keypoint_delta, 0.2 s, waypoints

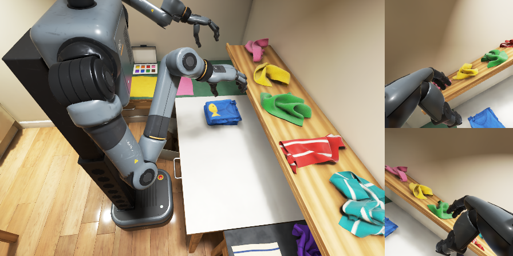R 146 416 534, 35 92 17, 91 -38 19, 70, tips 17 3 124, 28 90 125, 6 90 125, -16 90 121. L 95 420 899, 39 91 -13, -92 37 -13, 70, tips 17 -3 124, 28 -90 125, 6 -90 125, -16 -90 121. Base. Camera 1721, 4 77 64, 100 -5 0

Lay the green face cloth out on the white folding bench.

R500500500496501499504498501t500500500i500500499m500501500r500500500 L502500502496502500504499502t500501500m500500500r500500500 B500500500
